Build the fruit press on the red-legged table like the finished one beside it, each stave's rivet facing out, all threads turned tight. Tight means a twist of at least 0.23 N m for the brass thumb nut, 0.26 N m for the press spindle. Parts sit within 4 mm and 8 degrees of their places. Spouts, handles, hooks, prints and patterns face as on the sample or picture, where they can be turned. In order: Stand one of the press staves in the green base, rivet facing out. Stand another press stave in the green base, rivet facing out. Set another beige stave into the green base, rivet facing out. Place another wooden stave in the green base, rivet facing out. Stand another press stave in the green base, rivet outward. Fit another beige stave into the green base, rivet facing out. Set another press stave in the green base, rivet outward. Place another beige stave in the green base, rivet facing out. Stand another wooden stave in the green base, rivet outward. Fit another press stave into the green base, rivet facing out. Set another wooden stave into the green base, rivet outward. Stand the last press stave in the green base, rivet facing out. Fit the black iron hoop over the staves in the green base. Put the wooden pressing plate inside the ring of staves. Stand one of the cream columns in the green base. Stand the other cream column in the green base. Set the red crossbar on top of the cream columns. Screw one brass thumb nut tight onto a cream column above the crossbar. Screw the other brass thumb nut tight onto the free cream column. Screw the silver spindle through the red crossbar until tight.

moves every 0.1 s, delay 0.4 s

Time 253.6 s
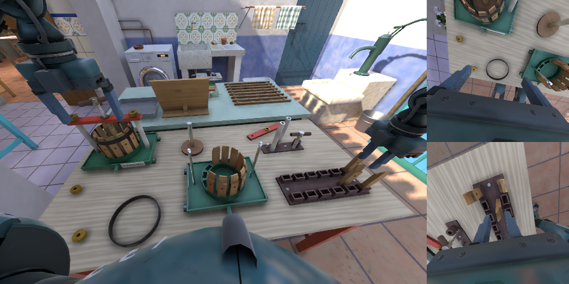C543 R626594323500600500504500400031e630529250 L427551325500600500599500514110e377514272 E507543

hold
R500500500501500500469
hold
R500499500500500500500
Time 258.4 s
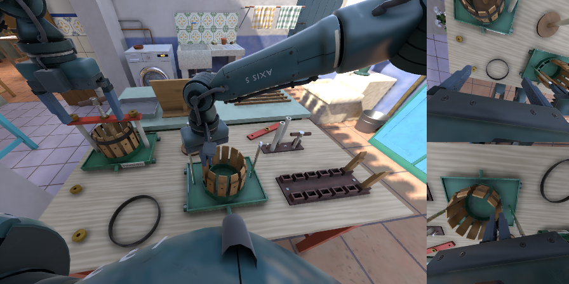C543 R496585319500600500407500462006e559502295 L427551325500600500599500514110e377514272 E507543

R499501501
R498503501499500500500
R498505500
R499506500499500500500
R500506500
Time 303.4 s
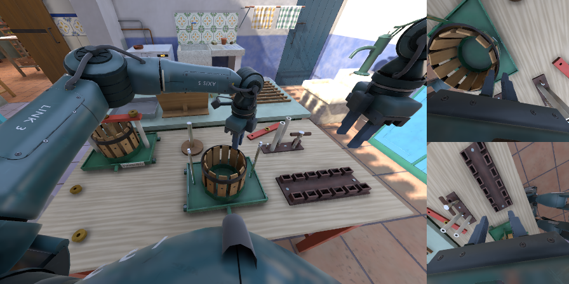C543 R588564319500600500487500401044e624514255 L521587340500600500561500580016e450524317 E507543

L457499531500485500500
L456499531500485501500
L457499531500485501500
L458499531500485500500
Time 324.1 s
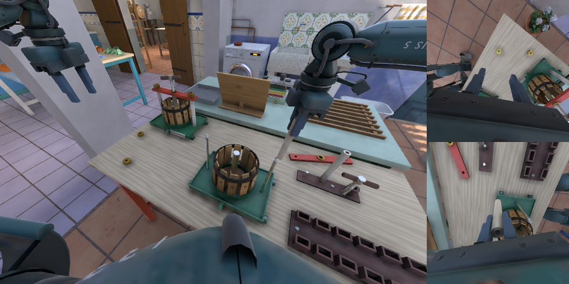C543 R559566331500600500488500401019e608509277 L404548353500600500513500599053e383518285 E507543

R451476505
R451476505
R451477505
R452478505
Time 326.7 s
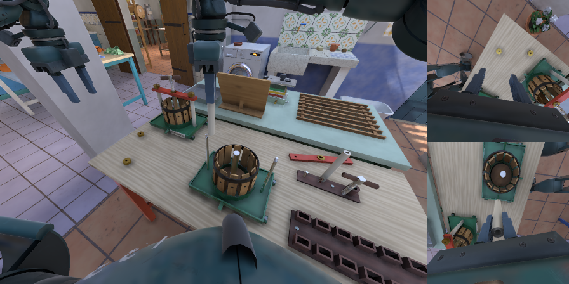C543 R500544338500600500488500401019e557498292 L404548353500600500513500599053e383518285 E507543

R495501501
R496500500
R498500500
R499501500
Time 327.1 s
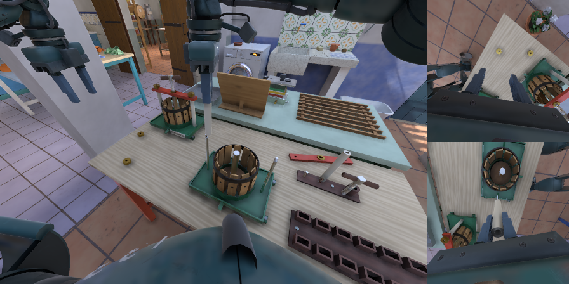C543 R497544339500600500488500401019e555499293 L404548353500600500513500599053e383518285 E507543

R500502500
R500503500
R500504500
R500505500
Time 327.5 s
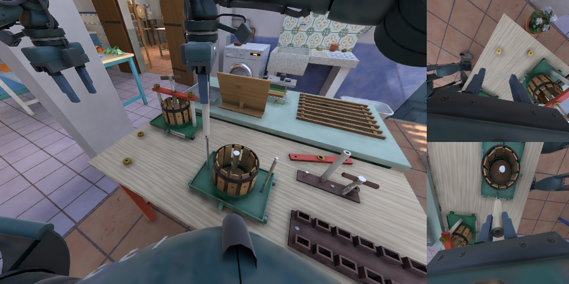C543 R496544339500600500488500401019e553499293 L404548353500600500513500599053e383518285 E507543

R500505500
R501505500
R501506500
R500506500
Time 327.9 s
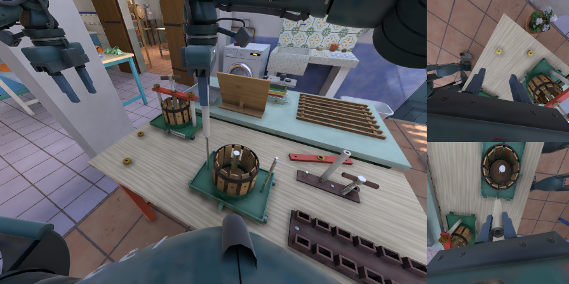C543 R496546339500600500488500401019e554500293 L404548353500600500513500599053e383518285 E507543

R500505500
R500504500
R500503500
hold
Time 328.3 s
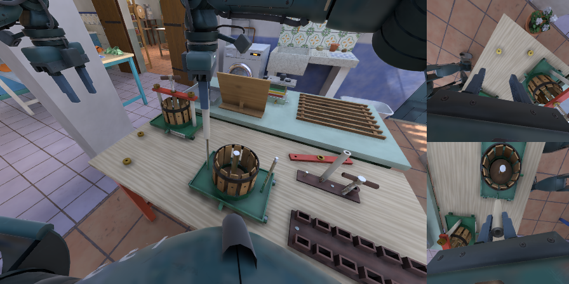C543 R496548339500600500488500401019e554500294 L404548353500600500513500599053e383518285 E507543

hold
R500501499
R500511499
R500524500
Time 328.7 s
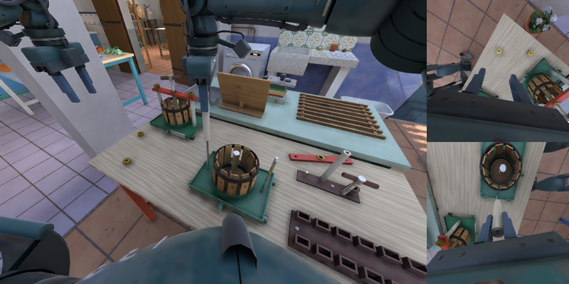C543 R496550339500600500488500401019e555501294 L404548353500600500513500599053e383518285 E507543

R500533500
R500537499
R500538499
R500538499e501513506
R500538500e500513506
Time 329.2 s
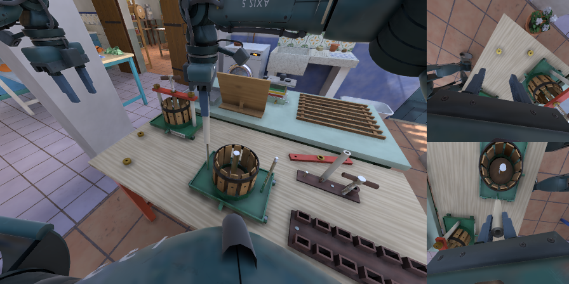C543 R496555339500600501488501401019e556503295 L404548353500600500513500599053e383518285 E507543

R499537500
R499537499
R500535499
R500525499
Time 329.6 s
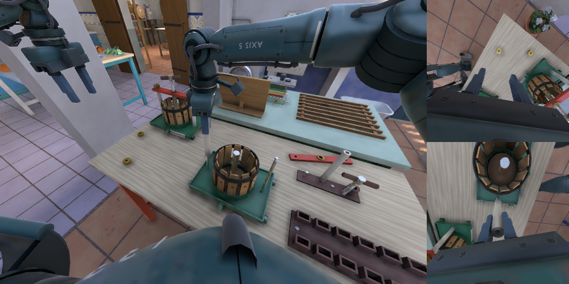C543 R496571339500600501488501401019e557509298 L404548353500600500513500599053e383518285 E507543

R500514499
hold
hold
hold
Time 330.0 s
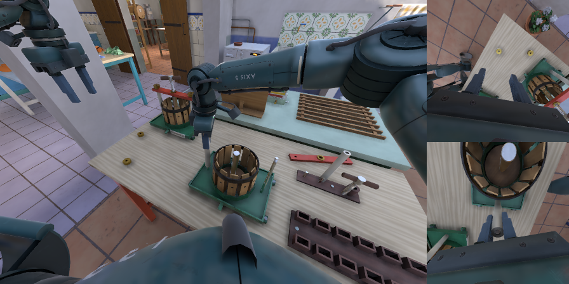C543 R496587339500600501488501401019e557515301 L404549353500600500513500599053e383518285 E507543

R499501499
R499503499
R499505499
R499506499
R499506499
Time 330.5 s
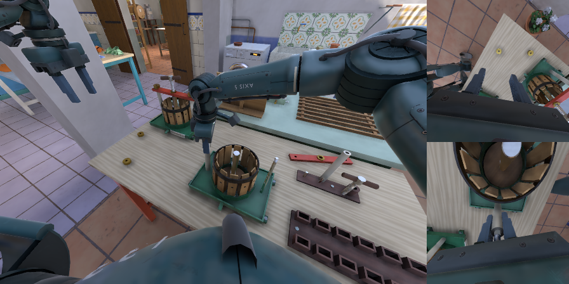C543 R496591339500600501488501401019e557517301 L404549353500600500513500599053e383518285 E507543

R499506499
R500500500
hold
hold
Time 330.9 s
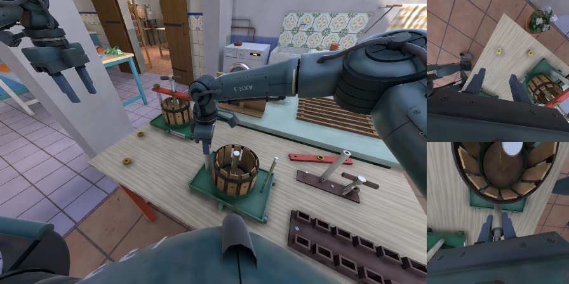C543 R496592339500600501487501401019e557518302 L404549353500600500513500599053e383518285 E507543

hold
hold
hold
R499500499500500500521
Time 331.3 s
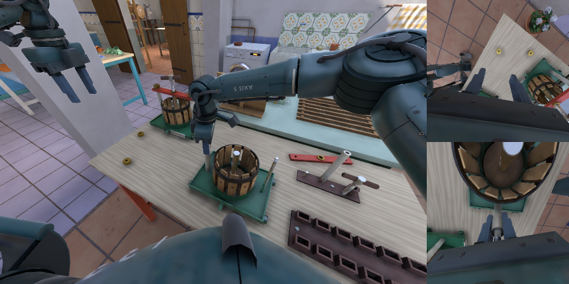C543 R496592339500600500488500401019e557518302 L404549353500600500513500599053e383518285 E507543

hold
hold
hold
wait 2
R500495500
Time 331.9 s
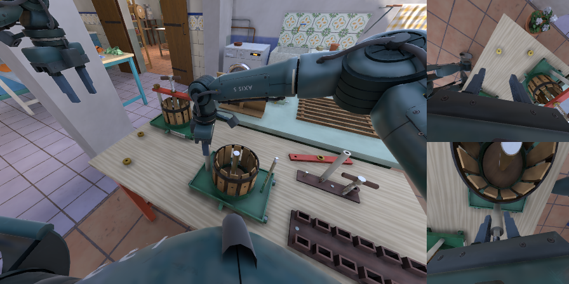C543 R496592339500600500488500401027e556518302 L404549353500600500513500599053e383518285 E507543

R500483500
R501470500
R501458501
R502457500
R506466500
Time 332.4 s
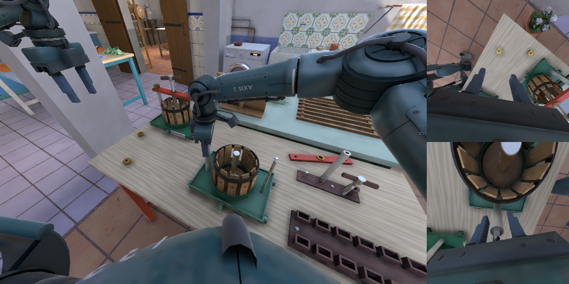C543 R496592339500600500488500401040e557518302 L404549353500600500513500599053e383518285 E507543

R515480499
R532491499
R545498498
R553502497e545494489
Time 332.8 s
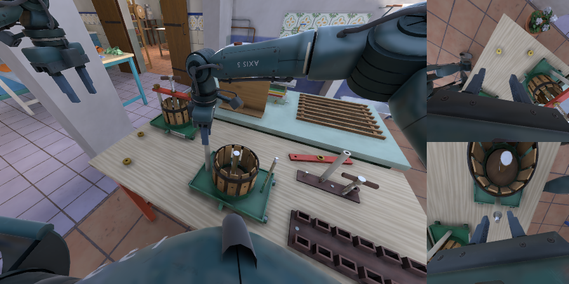C543 R496576339500600501488501401040e558511299 L404549353500600500513500599053e383518285 E507543

R555504496500500500503
R555505496
R555505497
R555504497
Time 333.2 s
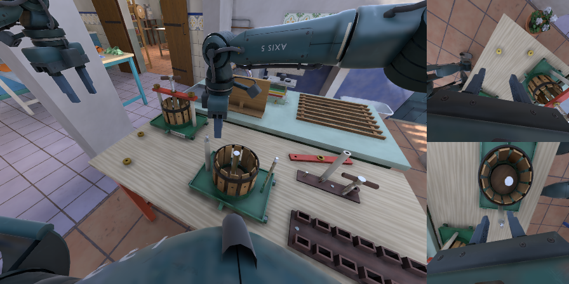C543 R508571338500600501488501401040e569508297 L404549353500600500513500599053e383518285 E507543

R556504496e538503479
R556504496
R555504497
R555504497
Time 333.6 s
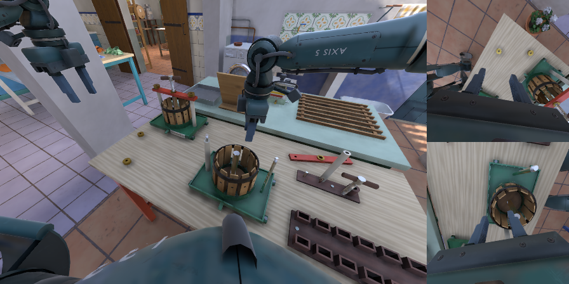C543 R531573336500600501488501401043e589507290 L404549353500600500513500599053e383518285 E507543

R556504496499500499500
R556504496e526508475
R555504496e523508475
R555504496e521509475
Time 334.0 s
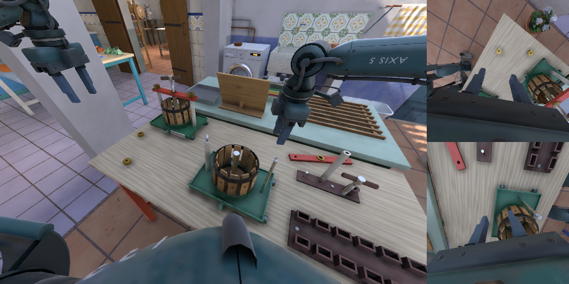C543 R552574334499600501488501401043e605510280 L404549353500600500513500599053e383518285 E507543

R555505496
R554505497
R550505497
R541506497
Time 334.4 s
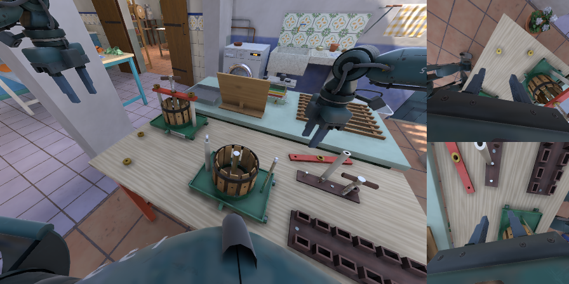C543 R575576332500600500488500401043e617514269 L404549353500600500513500599053e383518285 E507543

R529507498
R517508499
R508508500
R502507500
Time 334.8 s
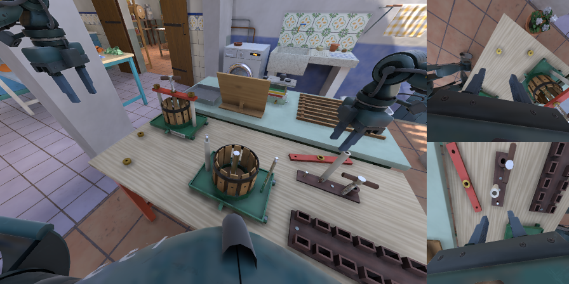C543 R601578330499600500488500401043e624519260 L404549353500600500513500599053e383518285 E507543

R500505500
R500503500
R500502500
hold
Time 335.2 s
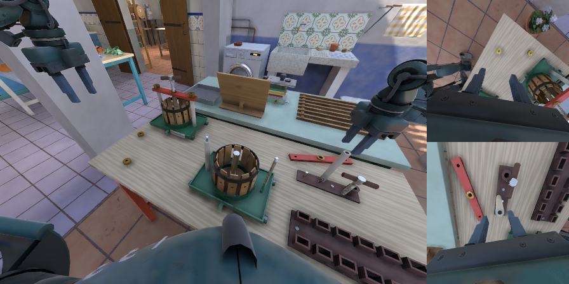C543 R610582330500600500488500401043e626522258 L404549353500600500513500599053e383518285 E507543

hold
hold
R499511498
R499522496e501503500
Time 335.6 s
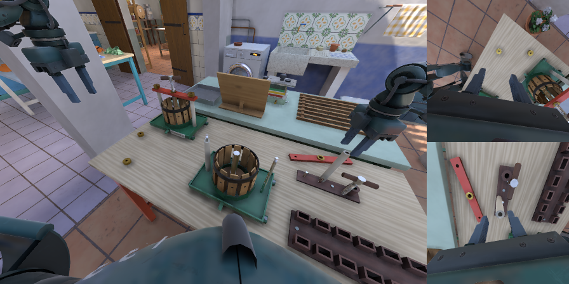C543 R610583330500600500488500401043e626523258 L404549353500600500513500599053e383518285 E507543

R500531496
R499531498
R499524499
R500513500
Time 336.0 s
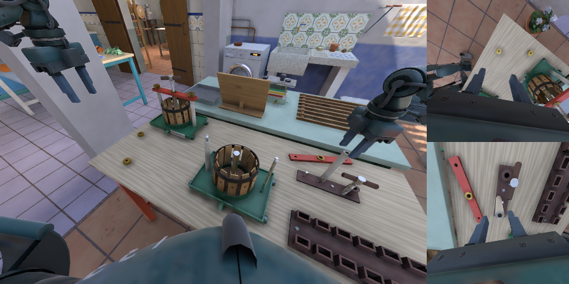C543 R609585329500600500488500401043e626523258 L404549353500600500513500599053e383518285 E507543

hold
hold
R500500500500500500460
R500500500500500500460
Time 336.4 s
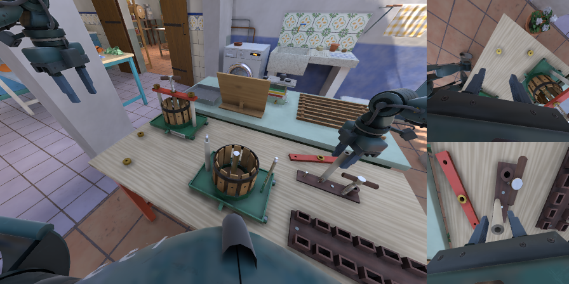C543 R609598328500600500488500401043e627526258 L404549353500600500513500599053e383518285 E507543

R500500500500500500463
hold
hold
hold
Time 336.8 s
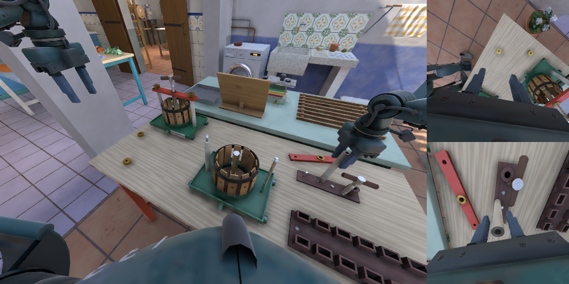C543 R609598328500600500488500401032e627526258 L404549353500600500513500599053e383518285 E507543

R500498500
R500488500
R499477500
R494472499
R487472497
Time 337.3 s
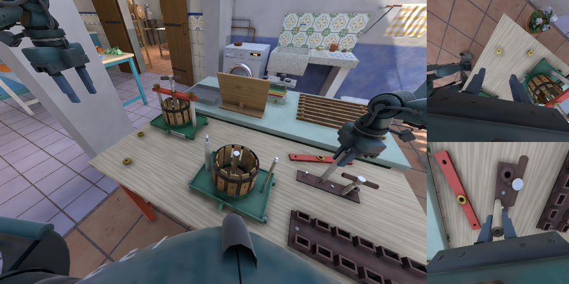C543 R609598328500600500488500401019e627526258 L404549353500600500513500599053e383518285 E507543

R476469494
R466467491
R461466489
R460466489
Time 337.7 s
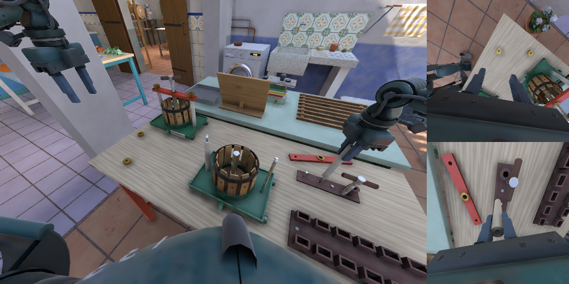C543 R608591328500600500488500401019e627524257 L404549353500600500513500599053e383518285 E507543

R460466490
R460467489
R461467489
R460466489
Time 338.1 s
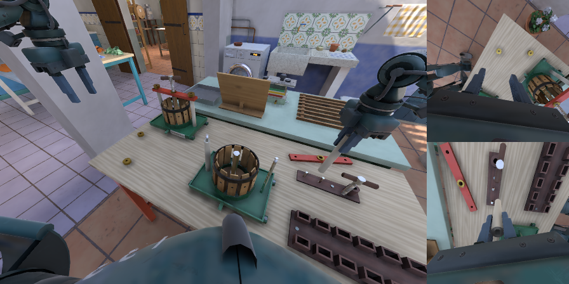C543 R596577325500600500488500401019e625520257 L404549353500600500513500599053e383518285 E507543

R460466490e483476509
R460467490e481475509
R460467490e480476509
R461469489e479478509
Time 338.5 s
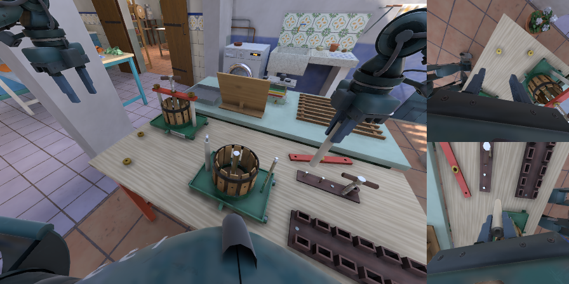C543 R579563320500600500488500401019e621512260 L404549353500600500513500599053e383518285 E507543

R466474491e481481507
R473482493
R484493496
R493502498
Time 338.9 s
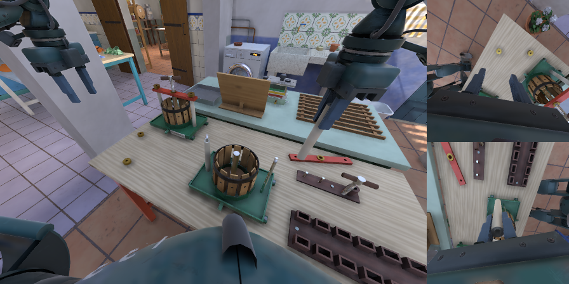C543 R559547315500600500488500401019e614503264 L404549353500600500513500599053e383518285 E507543

R499506500
R500505500
R500504500
R500503500
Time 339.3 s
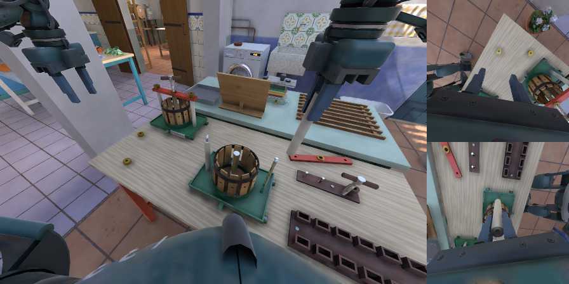C543 R550541313500600500488500401019e607496267 L404549353500600500513500599053e383518285 E507543

R501502500
hold
R500500500
hold
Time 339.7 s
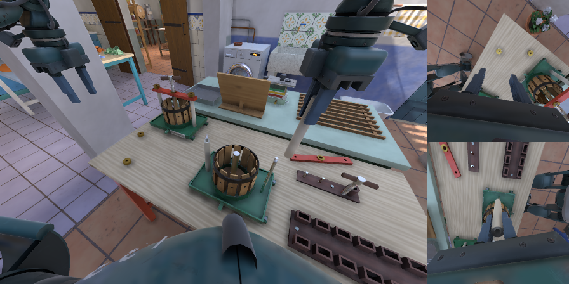C543 R549543313500600500488500401019e607497267 L404549353500600500513500599053e383518285 E507543

hold
R499500500
R497500500
R495500500
R494500500
R494501500
